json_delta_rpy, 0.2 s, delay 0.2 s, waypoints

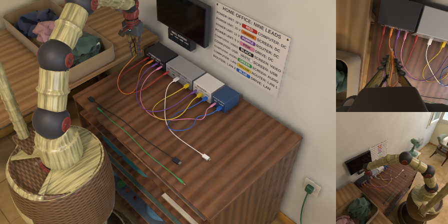R 656 313 863, 6 1 -100, 26 -96 1, 10. Base. Camera -301 -990 2063, 46 53 -71, 73 -68 -2

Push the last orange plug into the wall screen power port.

{"arm": {"position": {"x": 57.7, "y": -7.3, "z": 2.8}, "rotation": {"roll": 0.2, "pitch": -1.0, "yaw": -8.8}, "grip": 0.04}, "base": {"forward": 0.4, "left": 0.6, "turn_left": 0.0}}
